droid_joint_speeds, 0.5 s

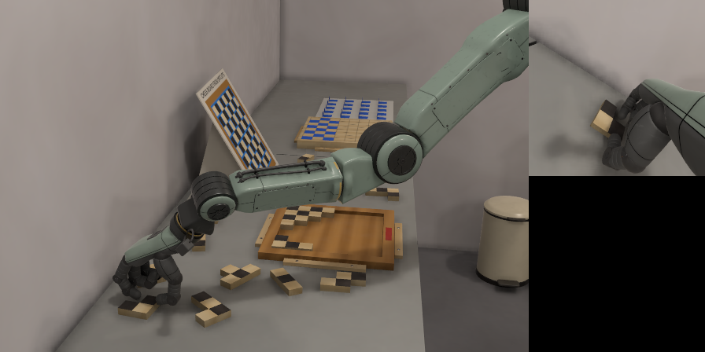R joints -58 42 47 -26 -58 43, 535 607 10, 3 1 -100, 93 38 3, 17, tips 22 31 129, 23 82 130, 8 52 89, -14 48 80. Torso joints 716. Base. Camera -337 1293 660, 61 -72 -34, -76 -65 0

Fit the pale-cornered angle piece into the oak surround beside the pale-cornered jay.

[0.00, 0.00, -0.02, 0.00, 0.01, 0.01, 0.91, 0.000, 0.005, 0.001, 0.002, -0.009, 0.002, 0.000, 0.000, 0.000, 0.000, -0.001, 0.002, 0.000, 0.000, 0.000, 0.000]
